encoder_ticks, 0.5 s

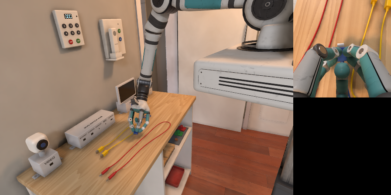R joints 2 73 87 48 51 -13, 519 133 42, -26 59 -76, 78 -33 -52, 19, tips 0 -14 146, 14 -4 147, 10 14 148, 13 -17 94, -16 -6 147. Torso joints 868. Base. Camera -38 570 512, 67 -63 -39, -71 -70 -9
2069,2877,3041,2599,2633,1902,19,0,-14,146,14,-4,147,10,14,148,13,-17,94,-16,-6,147,868,0,0,2048

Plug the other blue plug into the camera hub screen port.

2069,2876,3042,2599,2633,1901,3,0,-13,146,14,-4,147,-2,-2,137,13,-17,93,0,2,138,868,0,0,2048
